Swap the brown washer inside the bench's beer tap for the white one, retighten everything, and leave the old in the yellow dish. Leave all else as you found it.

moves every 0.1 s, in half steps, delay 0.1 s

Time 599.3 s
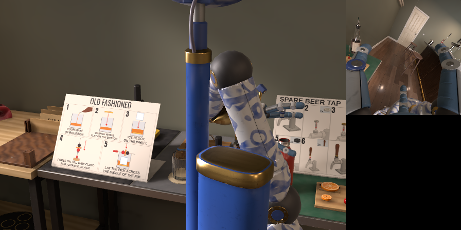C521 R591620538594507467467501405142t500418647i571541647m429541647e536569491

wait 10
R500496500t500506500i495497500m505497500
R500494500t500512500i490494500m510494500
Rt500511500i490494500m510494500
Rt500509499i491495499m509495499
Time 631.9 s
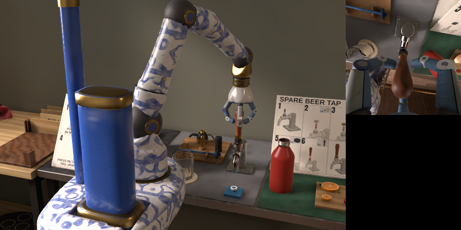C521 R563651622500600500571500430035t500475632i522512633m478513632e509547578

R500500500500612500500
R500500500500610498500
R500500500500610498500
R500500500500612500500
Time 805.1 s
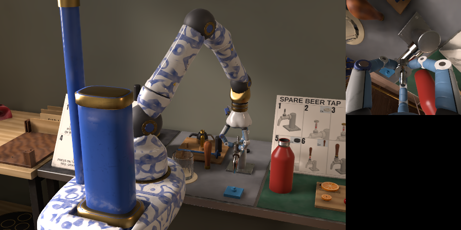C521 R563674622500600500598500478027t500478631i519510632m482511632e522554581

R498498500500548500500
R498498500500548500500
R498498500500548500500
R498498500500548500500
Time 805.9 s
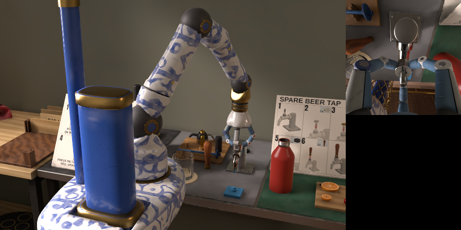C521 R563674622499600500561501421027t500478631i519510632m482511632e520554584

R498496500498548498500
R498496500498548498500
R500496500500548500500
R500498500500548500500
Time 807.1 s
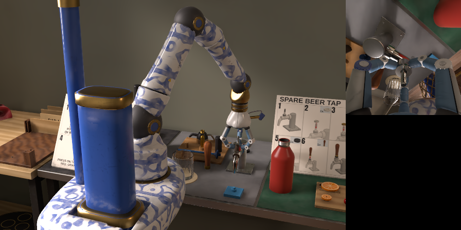C521 R563674622500600500468500405028t500478632i521508632m484514632e516554589

R500498500500524500500
R500498500500518500500i479500489m511483489
R500498500500518500500
R498498500500518500500
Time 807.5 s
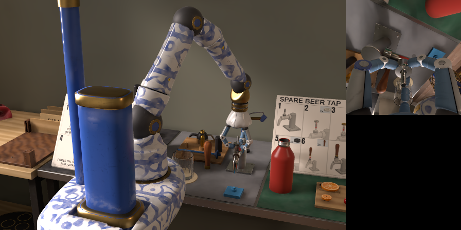C521 R563674622500600500449500414028t500478631i521506632m484516632e515554591

R498498500500518500500i479502489m510481488
R500498502500518500500
R500498502500518500500
R500498502500516500500i482498490m509480488
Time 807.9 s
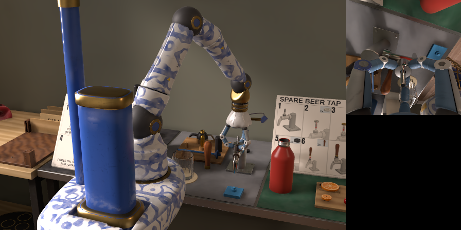C521 R563674622500600500440500420027t500478632i519510632m485515632e514554591

R500500500500498500500
hold
hold
hold
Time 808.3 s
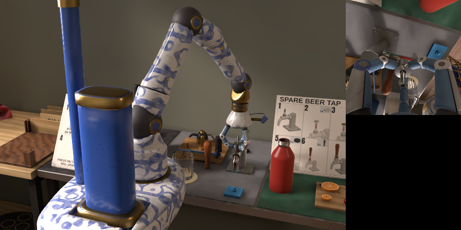C521 R563674622500600500440500420027t500478632i518510632m483512632e514554591

hold
Rt500508496i488496494m511490492
Rt500503499i495500498m503495498
Rt500499500i500501500m500501500
Rt500498500i500501500m499500500
Rt500498500i501501500m498500500
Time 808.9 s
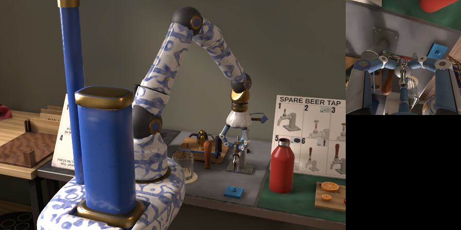C521 R563674622500600500439500421029t500477632i520510633m482513633e514554591

Rt500498500m498500500
Rt500495500i505504500m494502500
Rt500495500i507505499m493503499
Ri506504500m495502500
Rt500498501i503502500
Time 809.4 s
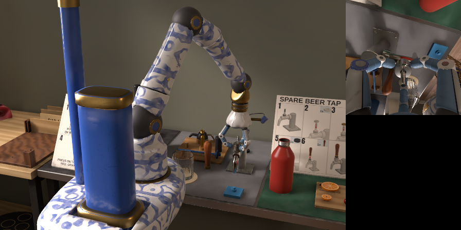C521 R563674622500600500439500421041t500471632i525514632m476515632e514554592

R500496500
R500482500i499500500
R500466500
R500450500
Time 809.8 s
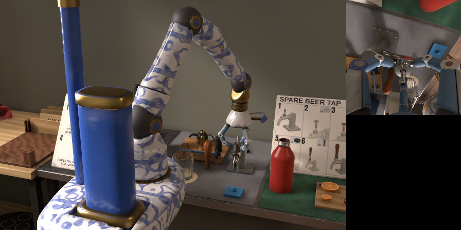C521 R563673622500600500439500421044t500470633i526515632m474516633e513553591

R502442502500496500500t500501500i498499500m501498500
R505444517500482500500t500503499m502498499
R512452539500464498500t500505498i495497498m505496497
R521468567503440492500t500501500i499500500m501500500
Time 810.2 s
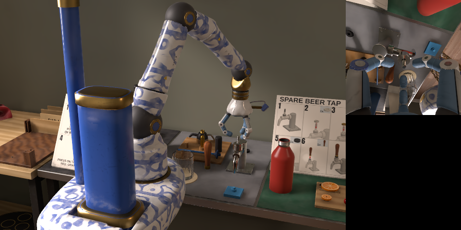C521 R563660624500600500446500416041t500471632i524514632m476514632e509550588

R528484584506418489500
R529494590507406485500i502501501
R530498586507404483500
R527500582505402485500e534522514
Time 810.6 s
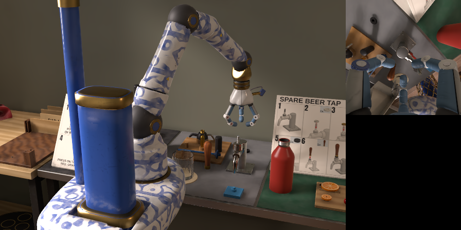C521 R569657639506600505494505400039t500472633i523514632m476514632e512553591

R527504580500402486500e540528517
R527510578496402487500e543536524
R526518575494402487500
R524528571492402488500
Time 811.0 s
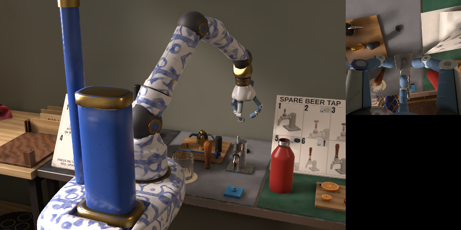C521 R575658658511599511568500427040t500472633i524514632m476514633e522561597

R525538567491402492500
R522554559489402496500
R517566552486402498500
R513578541484404501500
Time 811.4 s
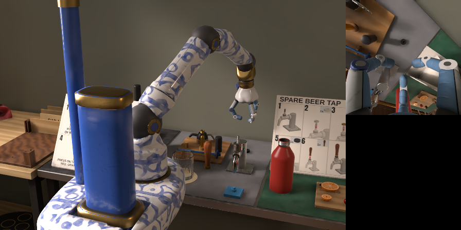C521 R580665670508599510598494481040t500472633i524514632m476514633e530572604

R511586532483406505500
R507590519487414506500
R504584511493428505500
R501562504497454504500
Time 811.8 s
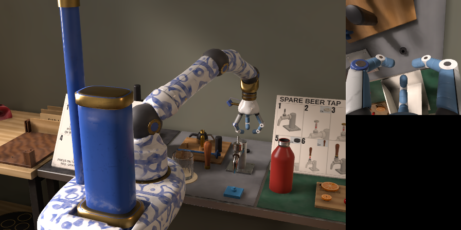C521 R582685677501600501585499553040t500472633i524514632m476514633e539597614

R502540500500476502500
R500520500
R498508500500498498500
R500502500
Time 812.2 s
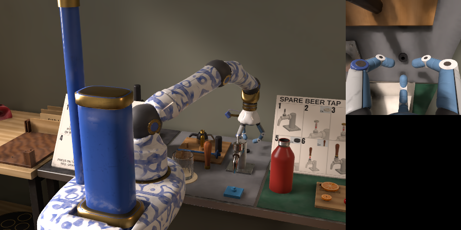C521 R582693678499600500575501566040t500472633i524514632m476514633e541601615

hold
hold
hold
R500512500
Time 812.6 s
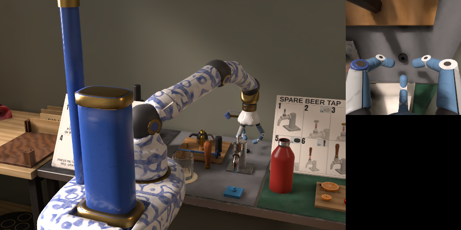C521 R582693678500600500575500566040t500472633i524514632m476514633e540601615

R500528498e509518497
R500538498
R500538498
R498534500
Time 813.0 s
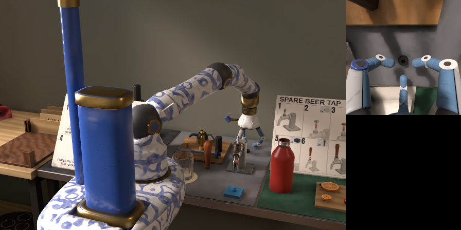C521 R582698677500600500575500566040t500472633i524514632m476514633e542604615

R498530500
R500518498
hold
hold
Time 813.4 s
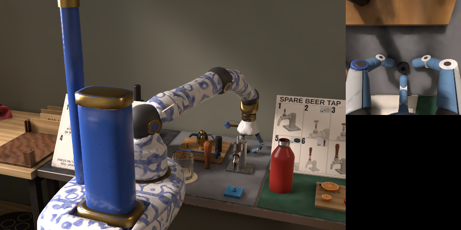C521 R582704677500600500575500566040t500472633i524514632m476514632e542608615

Rt500504500i498499500m502498500
Rt500506500i496498500m504497500
hold
Rt500504500i496498500m504498500
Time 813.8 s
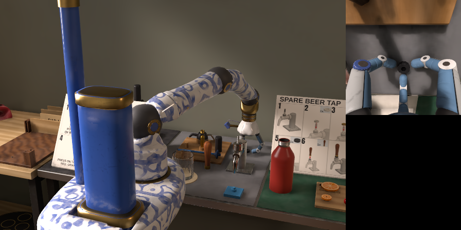C521 R582704677500600500575500566032t500477632i522513632m479512632e542608615

Ri496498500m504498500
Rt500502500i496498500m504498500
Rt500503500i496498500m504498500
Rt500503500i496498500m504498500
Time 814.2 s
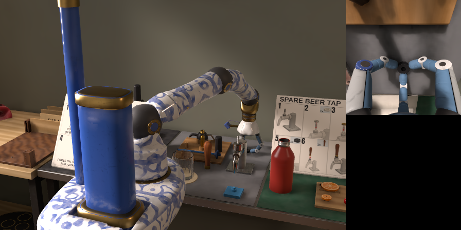C521 R582704677500600500575500566025t500479632i518511632m483510632e542608615

Rt500499500i501500500m504498500
Rt500500499i499499500m501499500
Rt500502499i497497498m503498498
Rt500505497i493496496m505497496
